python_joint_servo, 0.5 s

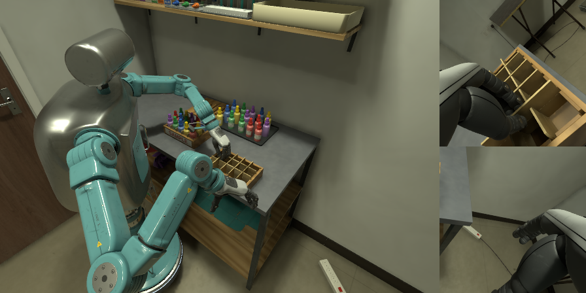R joints 33 65 -3 131 61 -95 37, 439 -348 187, 0 0 -100, 100 0 0, 96, tips 15 -12 123, 21 106 124, 4 106 125. L joints 82 32 -86 111 53 -55 34, 478 10 70, 6 -5 -100, -63 78 -8, 0, tips 16 -40 124, 24 -53 125, 7 -52 125. Torso joints 288. Base. Camera 319 -758 752, 15 77 -62, 98 -18 1
right.servo_j([0.580, 1.130, -0.044, 2.283, 1.073, -1.656, 0.653])
right.gripper.move(0.096)
right.move_thumb(0.015, -0.012, 0.123)
right.move_index(0.021, 0.106, 0.124)
right.move_middle(0.004, 0.106, 0.125)
left.servo_j([1.427, 0.564, -1.505, 1.942, 0.923, -0.953, 0.600])
left.gripper.move(0.000)
left.move_thumb(0.016, -0.040, 0.124)
left.move_index(0.024, -0.053, 0.125)
left.move_middle(0.007, -0.052, 0.125)
torso.move(0.288)
base.move(0.000, 0.000, 0.000)

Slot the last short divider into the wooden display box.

right.servo_j([0.581, 1.130, -0.045, 2.282, 1.072, -1.656, 0.653])
left.servo_j([1.404, 0.562, -1.513, 1.930, 0.896, -0.937, 0.600])
left.move_thumb(0.017, -0.048, 0.121)
left.move_index(0.023, -0.049, 0.124)
left.move_middle(0.006, -0.047, 0.122)
